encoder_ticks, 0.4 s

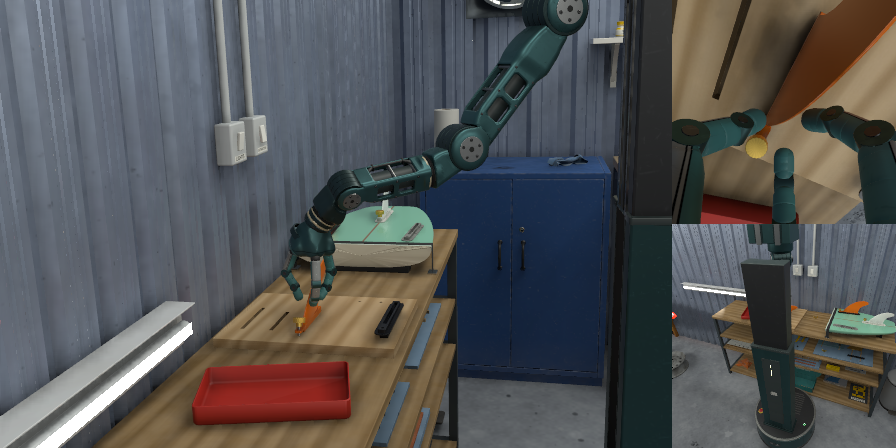R joints -29 33 50 -31 -49 -131, 579 218 89, 7 1 -100, -99 11 -7, 35, tips 0 -26 152, 22 13 152, -22 13 152. Torso joints 835. Base. Camera 202 1680 587, 21 -95 -22, -98 -20 -4
1724,2421,2619,1694,1492,557,35,0,-26,152,22,13,152,-22,13,152,835,0,0,2048

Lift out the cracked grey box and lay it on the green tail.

1710,2384,2810,1707,1330,498,35,0,-26,152,23,13,152,-22,13,152,835,0,0,2048
